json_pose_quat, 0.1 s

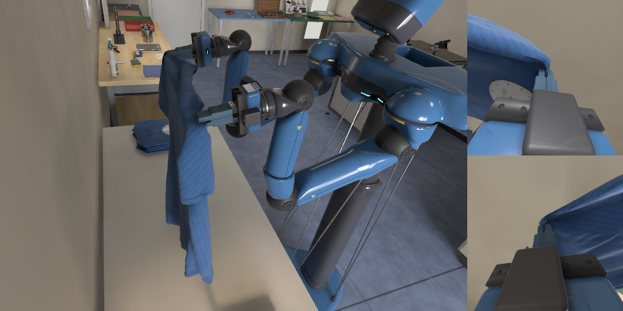R 660 -188 741, 98 0 -17, -17 1 -98, 2. L 660 197 740, 98 0 -18, 18 0 98, 4. Base. Camera 806 724 1061, -32 -74 -60, -94 32 10
{"right": {"position": [0.660, -0.188, 0.741], "rotation": [0.456, -0.541, 0.543, -0.453], "gripper": 0.002}, "left": {"position": [0.660, 0.197, 0.740], "rotation": [0.455, 0.542, 0.542, 0.453], "gripper": 0.004}, "base": [0.000, 0.000, 0.000]}

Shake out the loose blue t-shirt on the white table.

{"right": {"position": [0.660, -0.190, 0.741], "rotation": [0.454, -0.540, 0.544, -0.455], "gripper": 0.001}, "left": {"position": [0.660, 0.198, 0.740], "rotation": [0.453, 0.541, 0.542, 0.455], "gripper": 0.003}}
